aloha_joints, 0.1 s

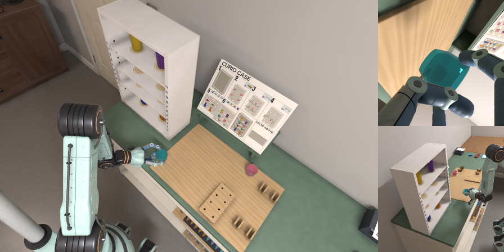R joints -29 32 137 77 -68 -4, 410 -6 92, 62 -66 -42, 29 -31 91, 51, tips 0 28 102, 31 15 146, -34 15 147. Torso joints 264. Base. Camera 6 -301 1071, 54 21 -82, 45 -89 7
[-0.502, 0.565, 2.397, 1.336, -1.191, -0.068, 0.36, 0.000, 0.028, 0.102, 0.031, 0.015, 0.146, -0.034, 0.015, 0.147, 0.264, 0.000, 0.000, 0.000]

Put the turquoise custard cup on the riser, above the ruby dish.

[-0.569, 0.474, 2.353, 1.415, -1.181, -0.223, 0.25, 0.000, 0.028, 0.102, 0.016, 0.013, 0.143, -0.018, 0.012, 0.143, 0.264, 0.000, 0.000, 0.000]
